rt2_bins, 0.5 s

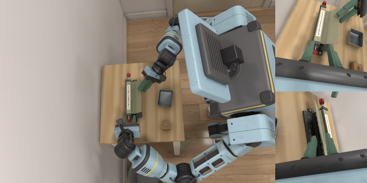R 529 -29 88, 66 57 -50, 61 0 80, 24. L 593 128 113, 0 -77 -64, -100 0 0, 36. Base. Camera 382 450 1392, 12 -34 -93, -99 2 -14

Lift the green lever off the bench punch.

0 143 143 117 127 124 127 200 128 128 128 128 128 128 171 128 128 128
